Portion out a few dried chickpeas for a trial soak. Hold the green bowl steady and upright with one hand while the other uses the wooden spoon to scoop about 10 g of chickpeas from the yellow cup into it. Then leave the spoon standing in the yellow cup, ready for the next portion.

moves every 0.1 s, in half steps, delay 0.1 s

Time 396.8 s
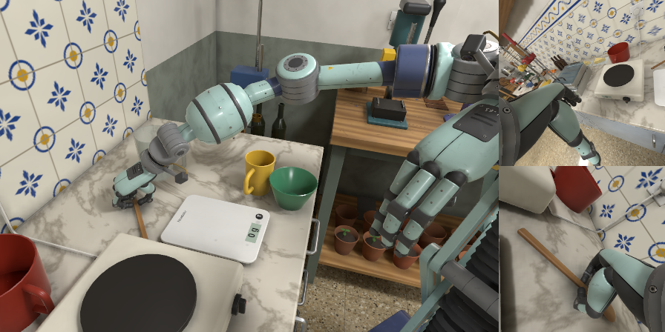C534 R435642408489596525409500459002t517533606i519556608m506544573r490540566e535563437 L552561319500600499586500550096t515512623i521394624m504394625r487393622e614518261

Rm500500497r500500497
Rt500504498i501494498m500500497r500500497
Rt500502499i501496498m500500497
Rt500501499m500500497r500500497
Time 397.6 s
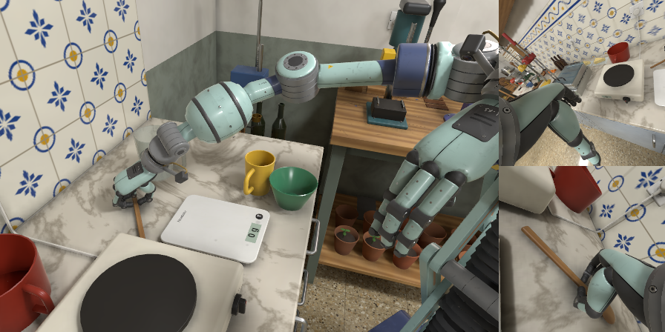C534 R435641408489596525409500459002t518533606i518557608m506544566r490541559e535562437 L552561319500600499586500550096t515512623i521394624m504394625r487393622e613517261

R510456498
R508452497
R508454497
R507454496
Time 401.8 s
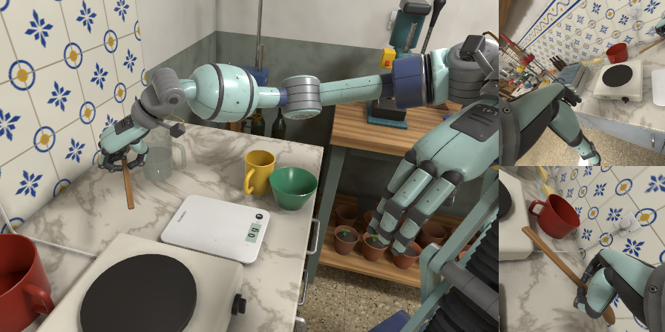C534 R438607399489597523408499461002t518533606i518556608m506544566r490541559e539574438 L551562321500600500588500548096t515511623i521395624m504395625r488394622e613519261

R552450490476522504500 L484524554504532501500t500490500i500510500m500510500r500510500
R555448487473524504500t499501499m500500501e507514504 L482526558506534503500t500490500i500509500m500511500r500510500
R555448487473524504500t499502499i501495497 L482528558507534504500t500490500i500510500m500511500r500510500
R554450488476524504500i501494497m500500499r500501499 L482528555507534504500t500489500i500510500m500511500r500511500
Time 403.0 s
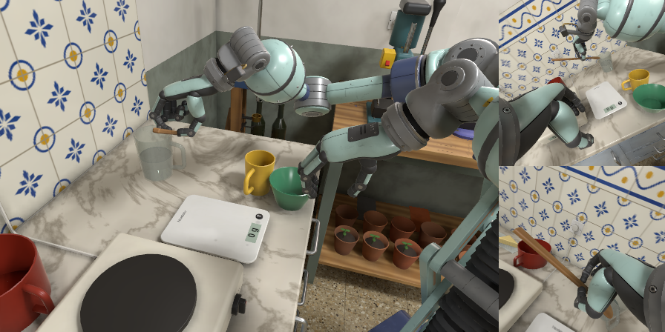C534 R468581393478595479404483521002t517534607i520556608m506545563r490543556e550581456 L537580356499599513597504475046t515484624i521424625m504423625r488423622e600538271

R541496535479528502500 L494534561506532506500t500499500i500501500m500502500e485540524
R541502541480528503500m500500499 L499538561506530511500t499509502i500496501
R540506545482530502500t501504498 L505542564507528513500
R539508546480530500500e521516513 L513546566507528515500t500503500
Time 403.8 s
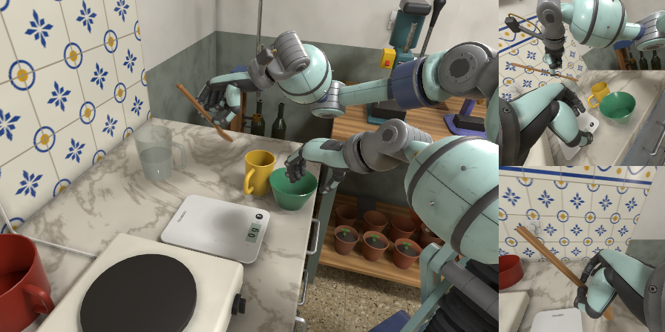C534 R484582410462585463423494564002t518534607i520556608m506545562r490543556e565589469 L537599384490597523573523436042t515481624i521425625m504425625r488424622e594558283

R539512546482530502500 L536562572509524523500e513596532
R540512545480528500500 L530554561509520520500
R537510542480528500500 L523540545507514515500e513554521
R531508536484524502500 L514522525503508508500e507528510
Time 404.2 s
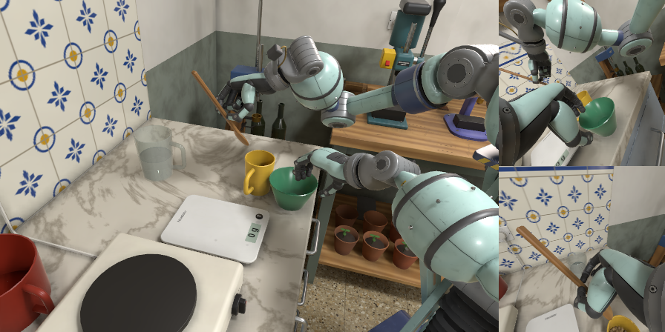C534 R492584420453579460440504580002t518534607i520556608m506545562r490543556e574597470 L543612399479592532556538426042t515482624i521425625m504425625r488424622e596577290

R524506529489520500500 Le501506501
R514502517494510500500t501503498i500494496
Rt500501499i499496497m500500501
R504500501500500500500i500496498m500499502r500499501
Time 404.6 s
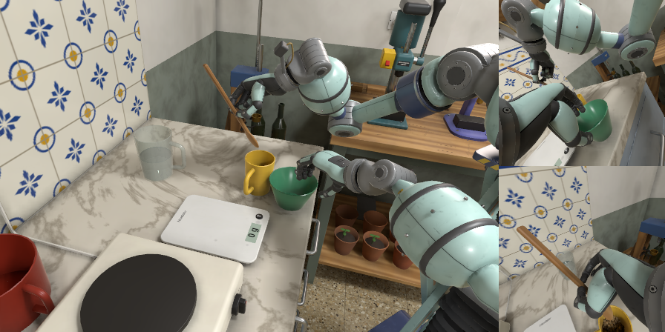C534 R496586426447575461452511587002t518534607i520556608m506545562r490543556e578602468 L545615402477591534552541425042t515482624i521425625m504425625r488424622e598582292

Rm500499503r500499502
Rr500499503
Rm500500502
L506500503
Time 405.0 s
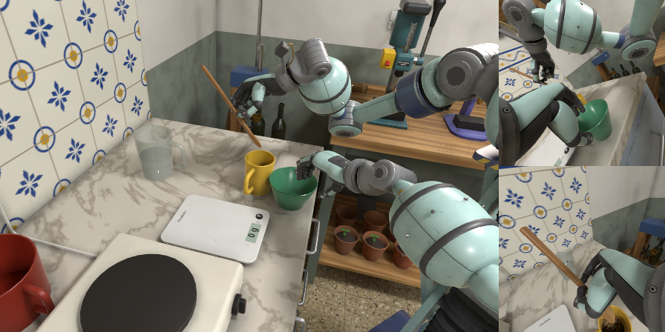C534 R497586426447575461452511587002t518533607i519556608m506544565r490542558e579603468 L544615402477591534552541425042t515482624i521425625m504425625r488424622e598582292

L507498501
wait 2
L506500503
hold
R504506501 L503510506
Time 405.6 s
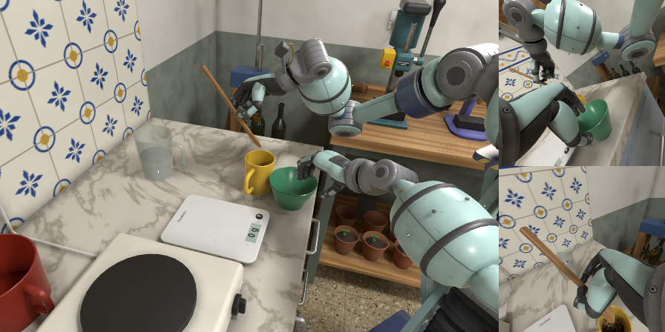C534 R497586426447575461452511587002t518533607i519556608m506544566r490542559e579603468 L545615402477591534552541425042t515482624i521425625m504425625r488424622e598582292

R507520501499504501500 L499524510
R511534503499506501500e510510496 L496534513e509526514
R514546503499506501500e518514496 L494538511e511532517
R516552501500508503500e523520491 L494538511
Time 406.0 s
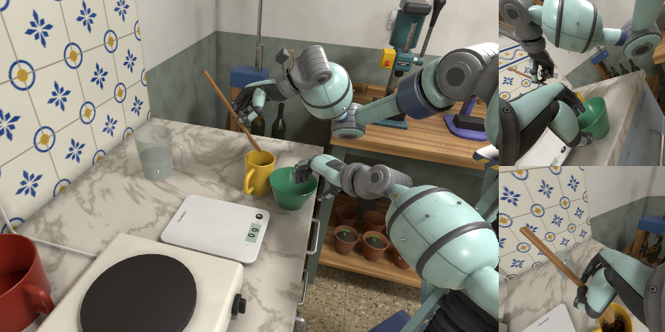C534 R497590426445575462454511588002t518533607i519556608m506544566r490542559e582605468 L544619404477591534552541425042t515482624i521425625m504425625r488424622e599585294

R517554503501508504500e523520491 L496536513
R514550503503506503500e518516493 L497528511t500497500i500503500m500503500r500504500
R513544504503506500500e510512490 Lt500495500i500505500m500505500r500505500
R510536504504506499500e500508489 Li500505500m500505500r500505500
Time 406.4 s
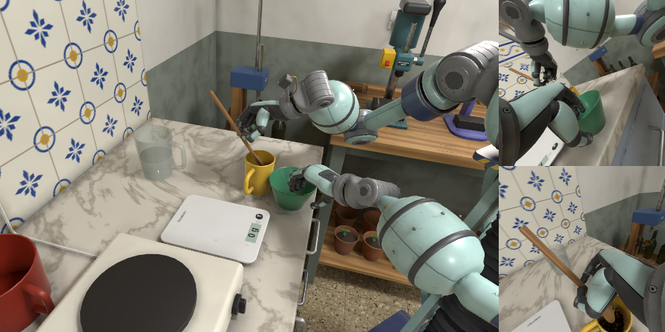C534 R500602426442574466458509590002t518533607i519556608m506544566r490542559e591610468 L542627406477591534552541425041t515481624i521425625m504426625r488425622e600590298

R509532503504508499500e490506487 Lt500496500i500505500m500505500r500505500
R507526501504508499500 Lt500497500i500505500m500505500r500505500
R506518503504506499500 Lt500497500i500505500m500505500r500505500
R503510503i500498499 Lt500496500i500505500m500505500r500505500
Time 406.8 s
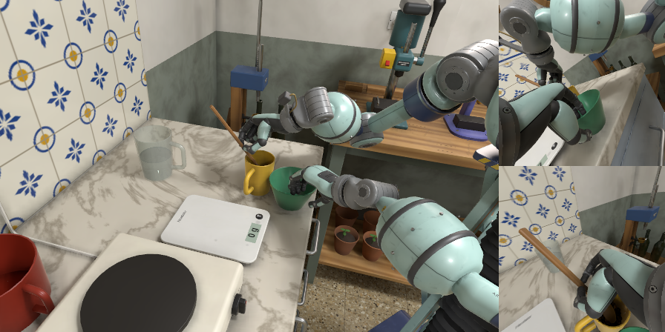C534 R501609426441575472463506593002t518533607i519556608m506544566r490542559e594611468 L542627406477591534552541425028t515476624i521432625m504433625r488432622e601590298

R503504503501502499500t499500500i500499500 Lt500496500i500505500m500505500r500505500
Rt500499500i500501500 L506500503t500496500i500505500m500505500r500505500
Lt500496500i500505500m500505500r500505500
Rt500499500i500501500 Lt500496500i500505500m500505500r500505500
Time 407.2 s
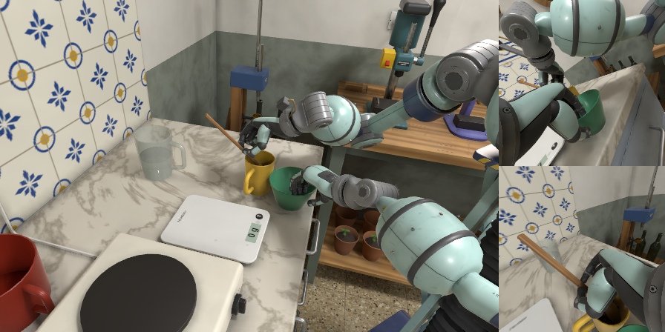C534 R501611427441576474465505594003t518533607i519557609m506544566r490542559e594611467 L542627406477591534552541425018t515471624i521439625m504439625r488438622e601590298

Rt500498500i500501500 L504500501t500496500i500505500m500505500r500501500
Rt500494501i499505499 Lt500496500i500506500m500505500
Rt500492500i499510499m500499504r500499503 Lt500496500i500506500m500505500
Rt499493499i498510499m500500505r500499505 Lt500496500m500504500
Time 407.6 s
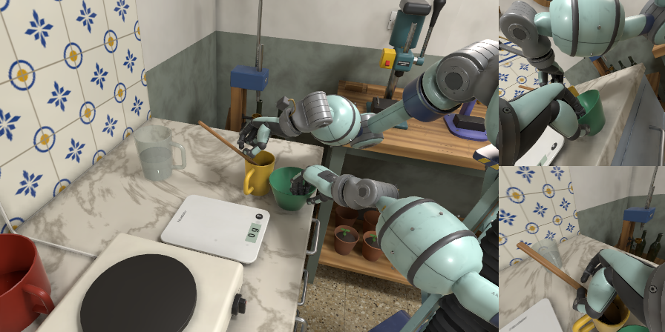C534 R501610427441576474465505594007t518530607i519560608m506544566r490542559e594611467 L542627406477591534552541425006t515466624i521445626m504445625r488440622e601590298

Rt499497499i499506500m500500506r500499505 Lt499495500
Rt499500500r500499504 Lt500499499i500502499m500501499r500501499
Rt500501500m500500503 Lt500495498i500505498m500503498r500502499
Lt501491497i499507498m500504498
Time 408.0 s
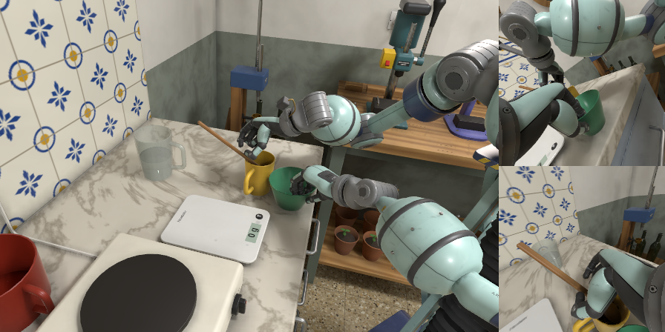C534 R501610427441576474465505594018t517524606i517569608m506544573r490540565e594611467 L542627406477591534552541425001t515464625i521448626m504447626r488440622e601590298

Lt501489496
hold
Lt501489496i500507497m500504498
Lt501491498i500506498
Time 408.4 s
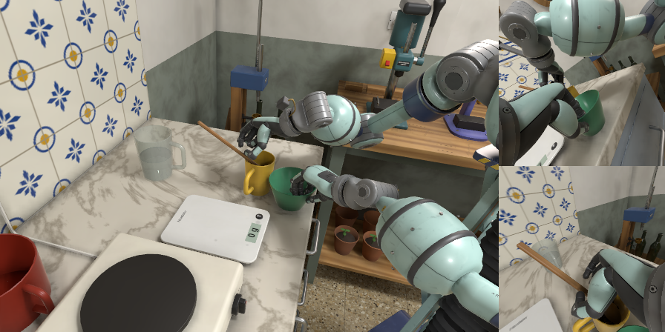C534 R501610427441576474465505594017t517524606i517569608m506544574r490540566e594611467 L542627406477591534552541425000t515463624i520450626m504448625r488441621e601590298

Lt501492498i500504498m500503499
hold
R503502503
hold
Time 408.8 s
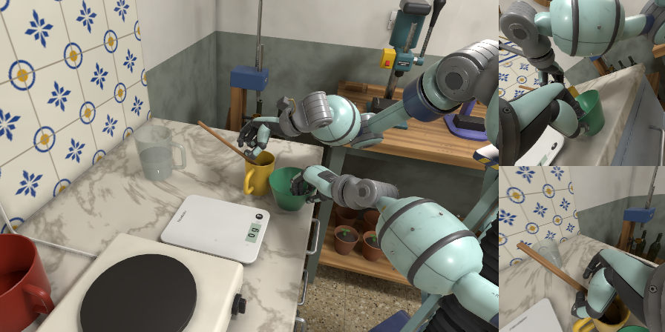C534 R501610427441576474465505594017t517524606i517569608m506544574r490540566e594611467 L542627406477591534552541425000t515464624i521451625m504449625r488441621e601590298

hold
hold
hold
hold
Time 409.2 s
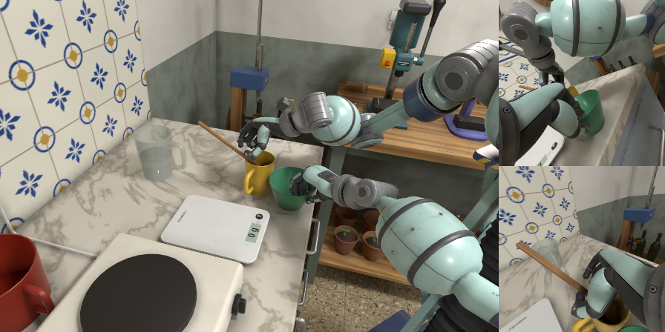C534 R501611427441576474465505594017t517524606i517569608m506544574r490540566e594611467 L542627406477591534552541425000t515464624i521451625m504449625r488442621e601590298

hold
R499478501
R497456500
R494448500e442482491
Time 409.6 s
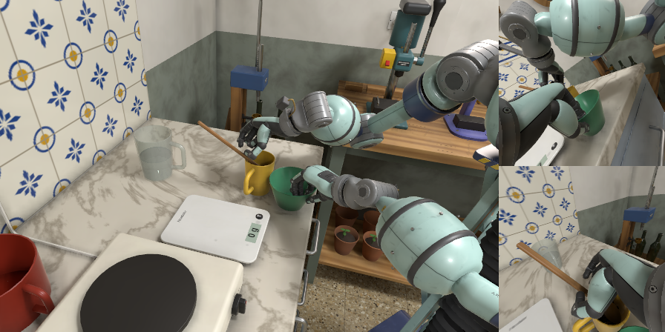C534 R501609427441576474465505594017t517524606i517569608m506544574r490540566e593611467 L542627406477591534552541425000t515464624i521451625m504449625r488442621e601590298

R494454500
R499472501
R501490501
hold
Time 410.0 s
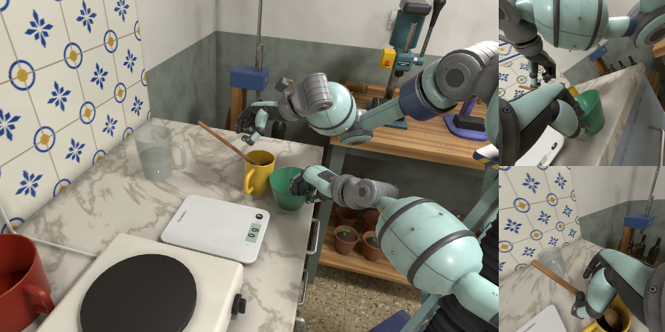C534 R500600426441576474465505594017t517524606i517569608m506544574r490540566e586608467 L542627406477591534552541425000t515464624i521451625m504449625r488441621e601590298

hold
hold
hold
hold
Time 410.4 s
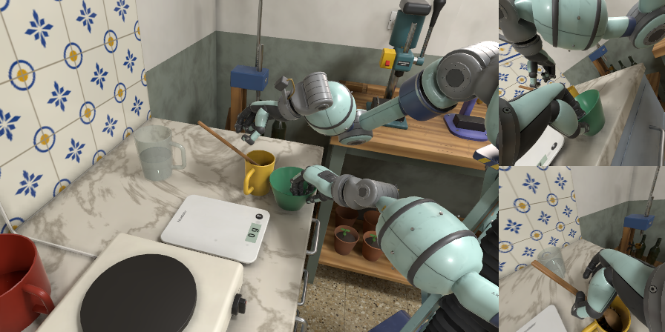C534 R499600426441576474465505594017t517524606i517569608m506544574r490540566e585608467 L542627406477591534552541425000t515464624i521451625m504449625r488441621e601590298

hold
hold
hold
hold
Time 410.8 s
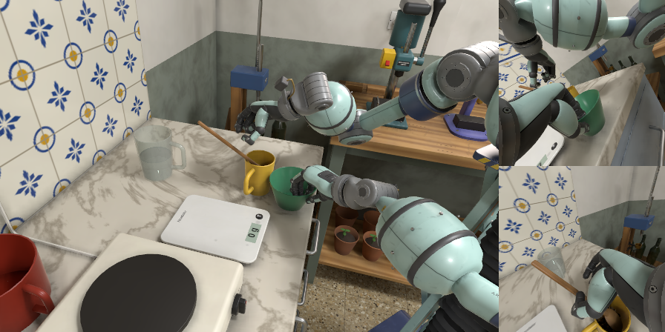C534 R499600426441576474465505594017t517524606i517569608m506544574r490540566e585608467 L542627406477591534552541425000t515464624i521451625m504449625r488441621e601590298

hold
hold
hold
hold
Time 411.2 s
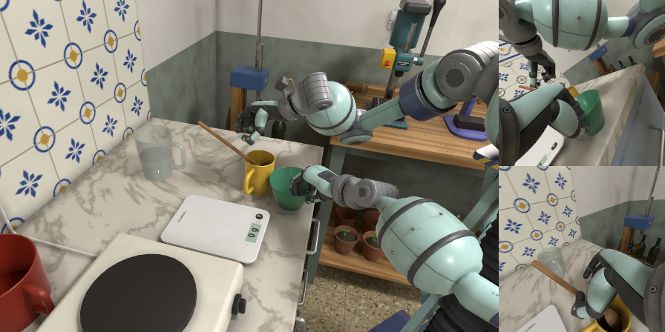C534 R499600426441576474465505594017t517524606i517569608m506544574r490540566e585608467 L542627406477591534552541425000t515464624i521451625m504449625r488441621e601590298

hold
hold
hold
hold
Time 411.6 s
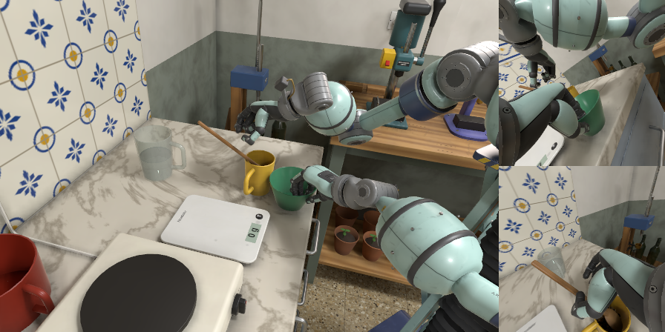C534 R499600426441576474465505594017t517524606i517569608m506544574r490540566e585608466 L542627406477591534552541425000t515464624i521451625m504449625r488441621e601590298

Lt501490497i500502499
hold
hold
hold
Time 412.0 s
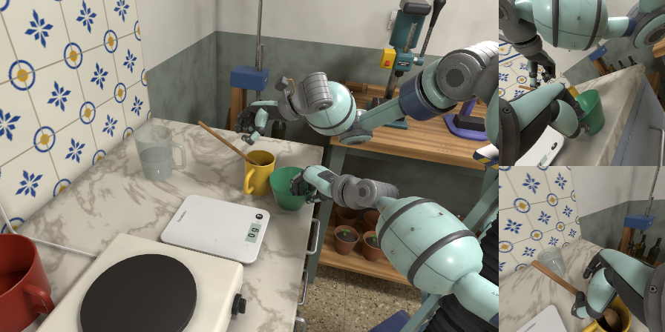C534 R499600426441576474465505594017t517524606i517569608m506544574r490540566e585608466 L542627406477591534552541425000t515464624i521451625m504449625r488441621e601590298

hold
hold
hold
hold
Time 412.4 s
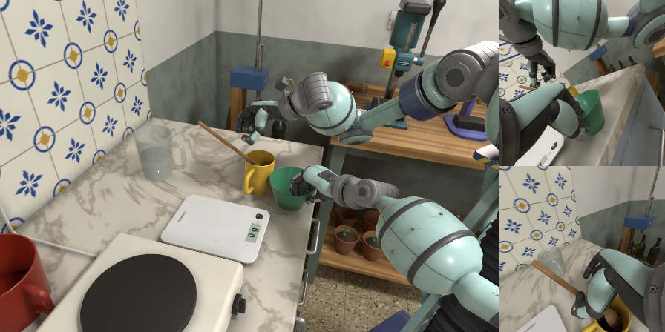C534 R499600426441576474465505594017t517524606i517569608m506544574r490540566e585608466 L542627406477591534552541425000t515464624i521451625m504449625r488441621e601590298

hold
hold
hold
hold
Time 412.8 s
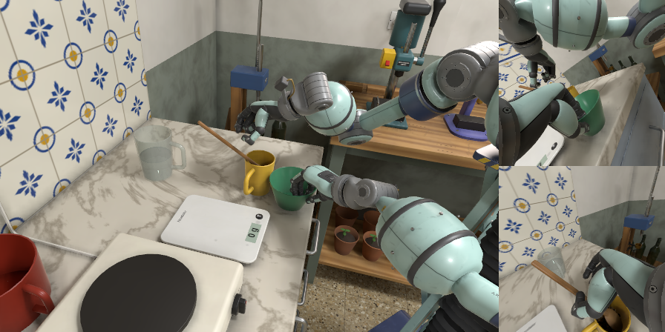C534 R499600426441576474465505594017t517524606i517569608m506544574r490540566e585608467 L542627406477591534552541425000t515464624i521451625m504449625r488441621e601590298

hold
hold
hold
hold
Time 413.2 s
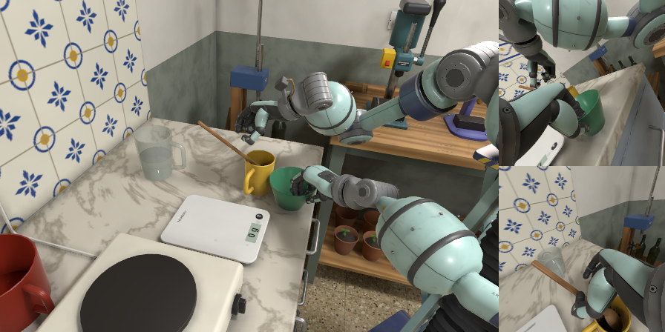C534 R499600426441576474465505594017t517524606i517569608m506544574r490540566e585608467 L542627406477591534552541425000t515464624i521451625m504449625r488441621e601590298

hold
hold
hold
hold
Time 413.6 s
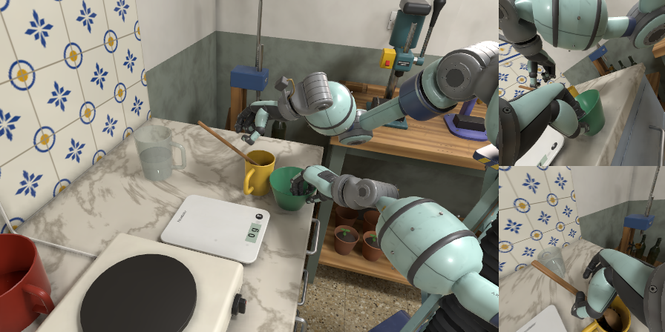C534 R499600426441576474465505594017t517524606i517569608m506544574r490540566e585608467 L542627406477591534552541425000t515464624i521451625m504449625r488441621e601590298

hold
hold
hold
hold
